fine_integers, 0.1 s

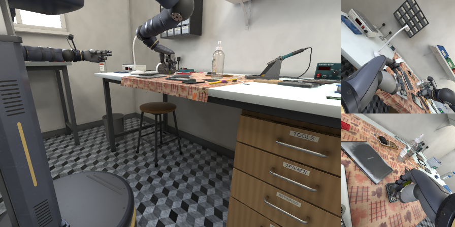R 556 -156 816, 11 -11 -99, 62 -77 15, 3, tips 16 38 124, 23 58 125, 6 55 125, -10 41 57, -22 40 52. L 470 230 905, 29 -96 0, -96 -29 0, 35, tips 15 -22 124, 24 -72 125, 6 -72 125, -10 -40 66, -22 -39 59. Base. Camera -283 -670 856, 82 49 -29, 52 -86 0
55557,-15604,81592,28323,9973,974,304,1555,3826,12388,2329,5780,12532,576,5481,12480,-976,4122,5748,-2154,4040,5215,46994,22988,90456,14219,-10565,14270,3488,1545,-2207,12413,2363,-7196,12524,604,-7195,12531,-975,-3993,6571,-2161,-3854,5926,0,0,0

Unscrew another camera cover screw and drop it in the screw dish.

55365,-15810,80778,27657,11970,1025,0,1658,5534,11766,2170,4930,12155,553,4802,12166,-982,4151,5705,-2122,4056,5177,47130,22924,90406,14236,-10562,14253,3458,1557,-2207,12440,2359,-7149,12521,601,-7200,12528,-978,-3987,6569,-2138,-3901,5872,0,-3,4
